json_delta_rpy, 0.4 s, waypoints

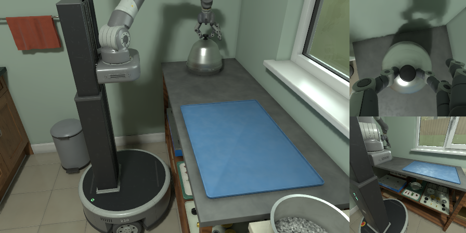R 622 468 1028, 10 32 -94, 97 -25 2, 37, tips 0 -32 175, 30 97 175, 0 28 178, -30 96 175. Base. Camera 178 -1257 1508, 11 84 -54, 99 -14 -2

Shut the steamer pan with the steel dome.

{"arm": {"position": {"x": -2.6, "y": -2.8, "z": 37.1}, "rotation": {"roll": -0.1, "pitch": 0.0, "yaw": 0.0}, "grip": 0.47, "thumb": {"thumb_x": 0.0, "thumb_y": -16.6, "thumb_z": 0.1}, "index": {"index_x": 0.0, "index_y": 26.3, "index_z": -17.5}, "middle": {"middle_x": 0.0, "middle_y": 17.3, "middle_z": -0.5}, "ring": {"ring_x": 0.0, "ring_y": 26.7, "ring_z": -17.5}}, "base": {"forward": 0.1, "left": 0.0, "turn_left": 0.0}}
